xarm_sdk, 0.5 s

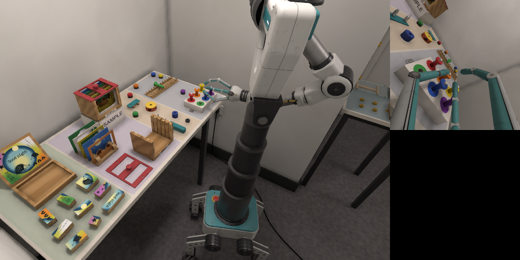R 211 -413 912, 92 -37 -11, -28 -83 49, 34, tips 0 -23 199, 20 11 199, -20 12 199. Base. Camera 180 680 1595, 5 -74 -68, -99 -11 4
arm.set_servo_cartesian([211.3, -413.0, 911.7, 102.3, -59.8, 57.4])
arm.set_gripper_position(164)
arm.move_thumb(0.0, -23.2, 198.7)
arm.move_index(20.2, 11.5, 199.2)
arm.move_middle(-20.1, 11.8, 199.3)
base.move(0.0, 0.0, 0.0)

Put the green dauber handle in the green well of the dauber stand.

arm.set_servo_cartesian([305.5, -443.8, 927.4, 119.4, -54.5, 42.3])
arm.set_gripper_position(173)
arm.move_thumb(0.0, -24.4, 199.7)
arm.move_index(20.9, 12.3, 199.1)
arm.move_middle(-21.2, 11.9, 199.2)
base.move(0.1, -0.1, 0.0)
